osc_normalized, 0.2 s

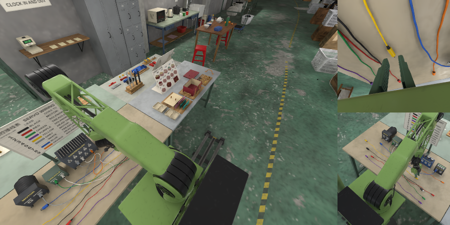R 598 -16 40, -4 -34 -94, 99 -12 0, 24. Base. Camera -12 133 1062, 40 -52 -75, -79 -61 0

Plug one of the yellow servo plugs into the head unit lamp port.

[0.000, 0.000, 0.000, 0.000, 0.000, 0.027, 0.54, 0.000, 0.000, 0.000]
